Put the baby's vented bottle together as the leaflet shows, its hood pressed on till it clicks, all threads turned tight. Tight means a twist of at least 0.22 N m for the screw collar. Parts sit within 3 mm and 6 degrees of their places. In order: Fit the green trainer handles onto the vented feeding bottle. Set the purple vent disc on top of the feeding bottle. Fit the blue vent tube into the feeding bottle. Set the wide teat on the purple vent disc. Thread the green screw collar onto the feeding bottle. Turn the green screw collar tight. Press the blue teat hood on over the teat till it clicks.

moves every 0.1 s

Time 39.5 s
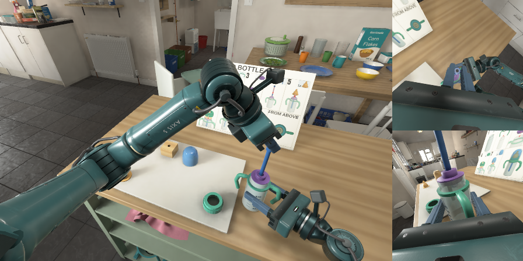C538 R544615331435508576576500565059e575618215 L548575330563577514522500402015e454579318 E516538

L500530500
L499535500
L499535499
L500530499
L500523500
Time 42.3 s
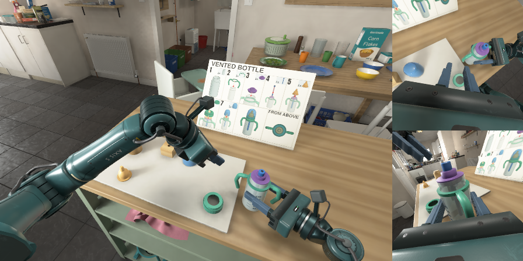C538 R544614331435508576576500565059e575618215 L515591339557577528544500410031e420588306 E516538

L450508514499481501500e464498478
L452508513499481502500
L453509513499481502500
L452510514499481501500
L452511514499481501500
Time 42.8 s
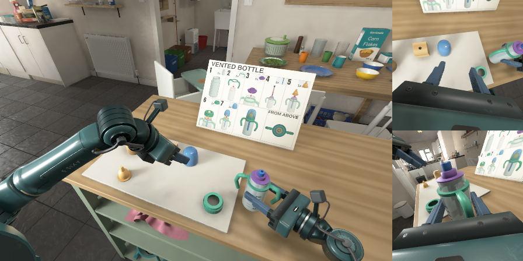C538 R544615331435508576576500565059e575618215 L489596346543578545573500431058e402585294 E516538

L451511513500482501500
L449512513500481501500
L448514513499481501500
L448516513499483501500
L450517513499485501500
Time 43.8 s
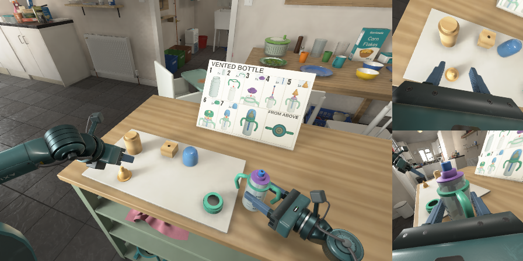C538 R544615331435508576576500565059e575618215 L443612357519580558595499470058e379566273 E516538

L492511502
hold
L500501500
hold
hold
hold
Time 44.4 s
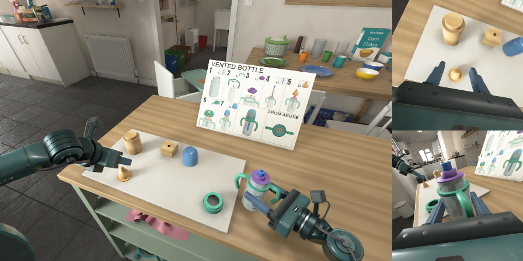C538 R544615331435508576576500565059e575618215 L441615357518580558595500470058e378565272 E516538

L502509498
L503518496
L502522496
L500520498
L500519500
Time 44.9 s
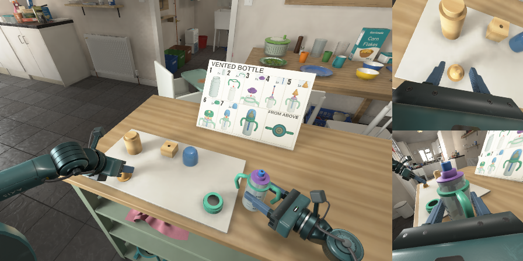C538 R544615331435508576576500565059e575618215 L442623356518580558595500470058e380571270 E516538

L500518500
L500511500
hold
hold
L500501500500500500464
hold
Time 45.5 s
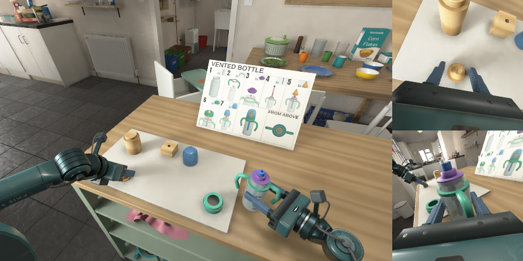C538 R544615331435508576576500565059e575618215 L442627356518580558595500470053e381574269 E516538

hold
hold
hold
hold
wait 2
L506490499
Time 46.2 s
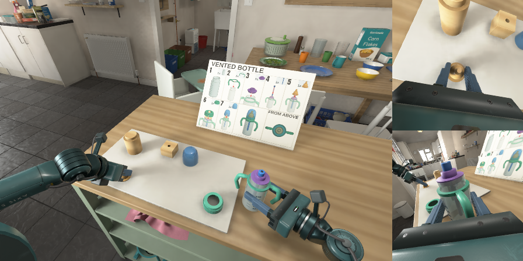C538 R544615331435508576576500565059e575618215 L442627356518580558595500470033e381574269 E516538

L512480498500501500500
L522475496500504500500
L532475493499507500500
L541475491499511500500
L546475490500514500500
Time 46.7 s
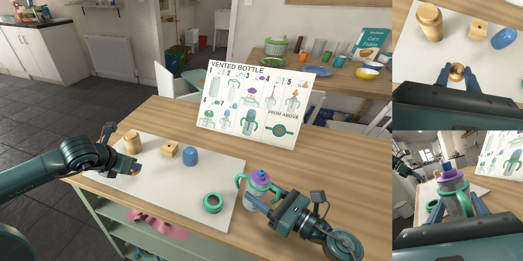C538 R544615331435508576576500565059e575618215 L455615353524580555592500461033e384576275 E516538

L550476489500516500500
L551477488500518500500
L551478488500519500500
L551479488500519499500
L551481488500519499500
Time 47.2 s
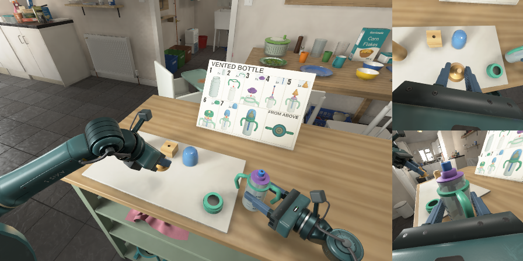C538 R544615331435508576576500565059e575618215 L482603347540580545575500434033e397585289 E516538

L551482488500519500500
L551482488500519500500
L551482488500518499500
L552483487499518499500
L553484487499518500500
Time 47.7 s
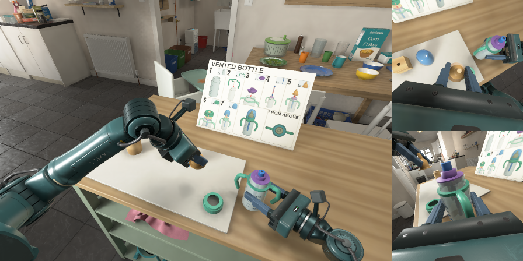C538 R544615331435508576576500565059e575618215 L509593340553580529548500412033e418588304 E516538

L553485487500517500500
L552486487500515499500
L550488488500513499500
L548491489500510499500e545496511
L541496491500506499500
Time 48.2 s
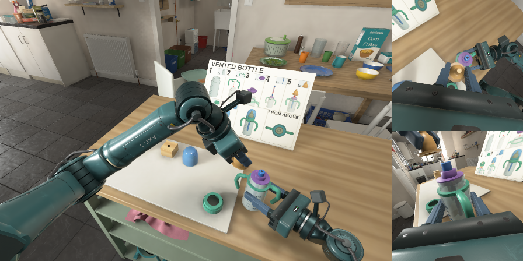C538 R544615331435508576576501565059e575618215 L536587333558580514524500403033e442585315 E516538

L534501493
L523508496
L514512497
L506509499
L503504500
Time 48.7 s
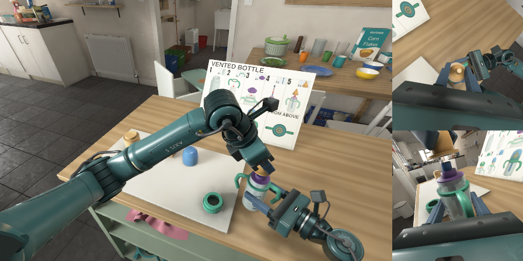C538 R544614331435508576576500565059e575618215 L548590330559580513522500402033e451585314 E516538

hold
L500501500
hold
hold
L500507500
L500512500
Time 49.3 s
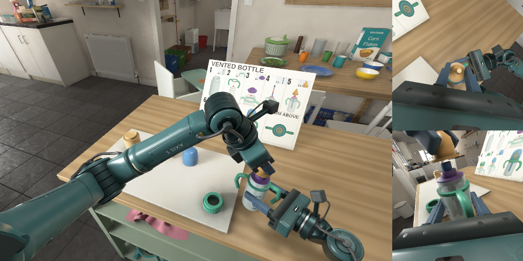C538 R544614331435508576576500565059e575618215 L548592330559580513522500402033e451586314 E516538

L500512500
L500508501
L500507501
L500508500
L500507500
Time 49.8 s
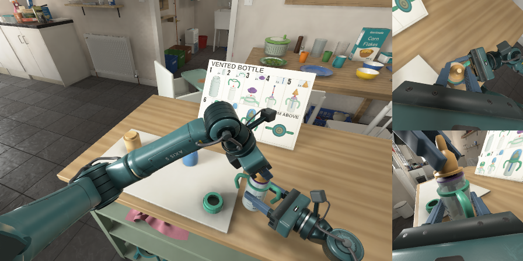C538 R544614331435508576576500565059e575618215 L548596330559580513522500402033e450588313 E516538

L500505500
L500503500
hold
hold
L500501501500500500513
hold
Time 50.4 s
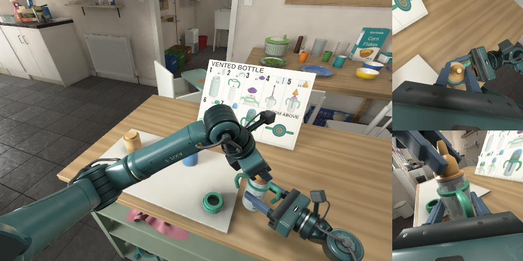C538 R544615331435508576576500565059e575618215 L548597330559580513522500402033e449589312 E516538

hold
hold
hold
hold
L499490500
L495480500500499501500
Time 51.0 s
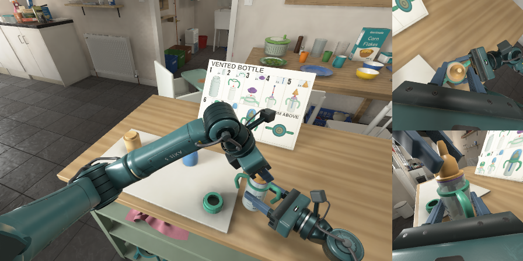C538 R544614331435508576576500565059e575618215 L548595330559580514522500402046e449588312 E516538

L485478500499497504500
L474483500497494508534
L468493501496491512500
L467502500496489514500
L469510500495488514500
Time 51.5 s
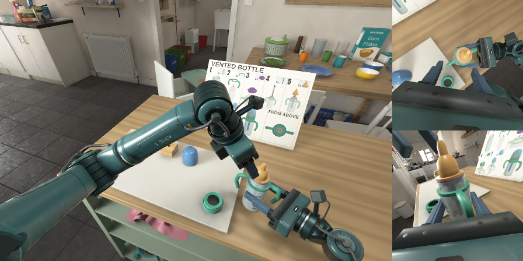C538 R544614331435508576576500565059e575618215 L535590330544588516534500406067e447582316 E516538

L472514499494488514500e491489505
L475518498493489514500e490486507
L477521499493488514500e491486507
L480524499493488513500e494489505
L483525499492489512500e496490504
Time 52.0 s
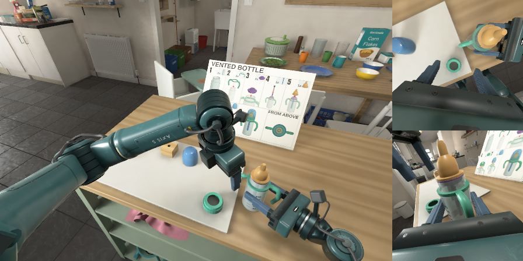C538 R544615331435508576576500565059e575618215 L521601330516598511556500417080e442576319 E516538

L486526497492490511500e498491504
L489526498493490510500e499494503
L492526498493492508500e500496502
L495525499494494506500e500495502
L497523499e499499500
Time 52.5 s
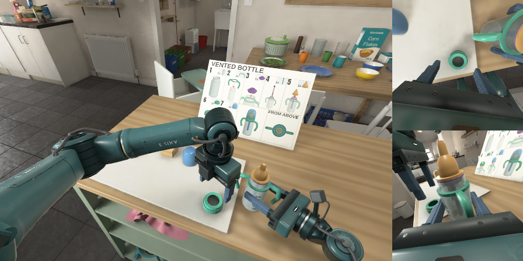C538 R544615331435508576576500565059e575618215 L516615329500600500567500426080e442573321 E516538

L498519500
L499512500500500500500
L500506500
hold
hold
hold
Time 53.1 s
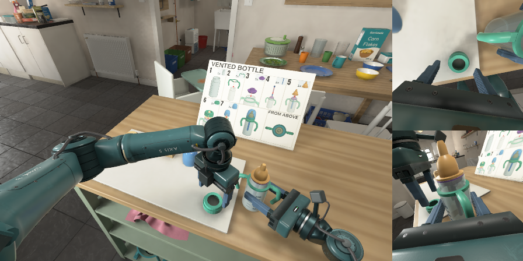C538 R544615331435508576576500565059e575618215 L516619329500600500568500426080e441575320 E516538

hold
L501511499
L501522498
L501525498
L500521499
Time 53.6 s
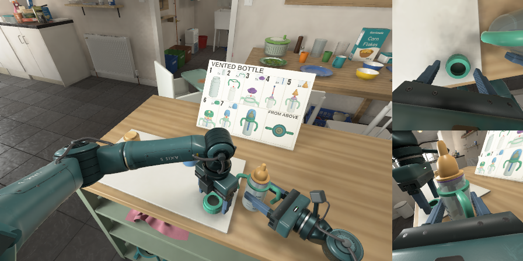C538 R544615331435508576576500565059e575618215 L516627328500600500568500426080e441577319 E516538

L500512500
hold
hold
L500500500500500500470
hold
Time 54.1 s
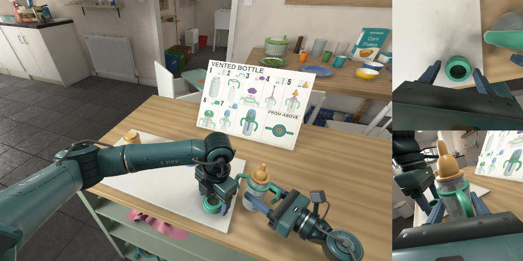C538 R544615331435508576576500565059e575618215 L516629328500600500568500426072e441579318 E516538

hold
hold
hold
hold
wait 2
L501490501500498500500
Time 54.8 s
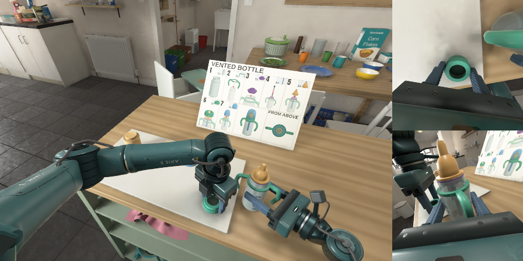C538 R544615331435508576576500565059e575618215 L516629328500600500568500426059e441579318 E516538

L501478501500496500500
L502471501500492500500
L502471501500488500500
L504471501500484501500e505483509
L505471500500482501500e505473512
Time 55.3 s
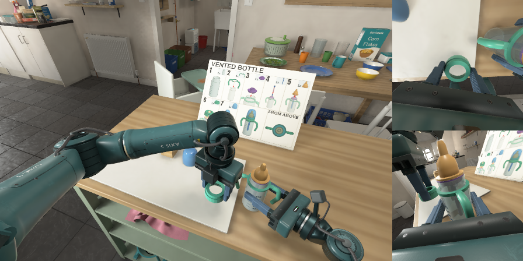C538 R544615331435508576576500565059e575618215 L517613328500600501581500442059e443573321 E516538

L506471501500481501500e506472511
L506473501499481500500e506473509
L507476501499481500500e507477507
L509476501500481500500e508474507
L510477501500481501500e509474506
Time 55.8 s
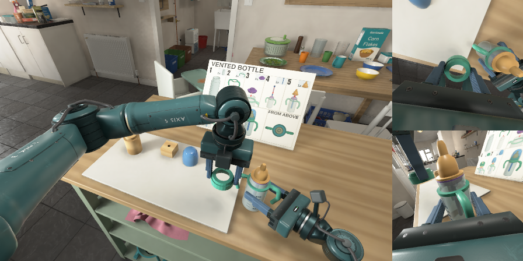C538 R544615331435508576576500565059e575618215 L521600328500600500596500474059e446559326 E516538

L510477501500481500500e511479504
L511479501500481500500e511479503
L512479501500481500500e512477503
Re499501500 L514479502500481500500
L515480502500481500500
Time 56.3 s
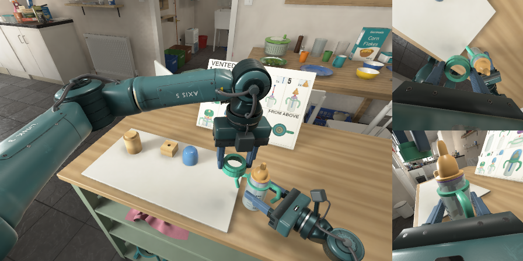C538 R544614331435508576576500565059e575619215 L528588329500600500600500509059e452547327 E516538

L518481502500481500500e517481500
L520484501500481501500e520480498
L524486502500481500500
L527490502500481500500
L528502502500482500500
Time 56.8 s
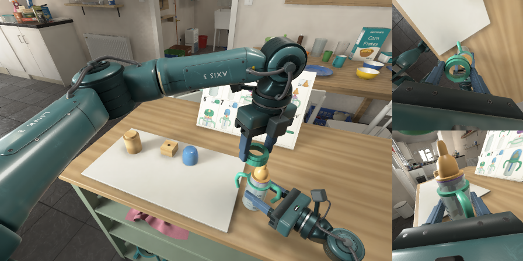C538 R544614331435508576576500565059e575618215 L540580329500600500590500543059e464538326 E516538

L525516502500484500500
L517526501500490500500
L509529501
L504527500500499499500
L501522501
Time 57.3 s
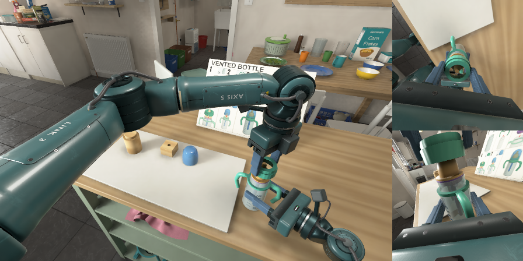C538 R544614331435508576576500565059e575618215 L546593330500600500584500554059e471544324 E516538

L499513500500500500500
L500505500
hold
hold
hold
L500503501
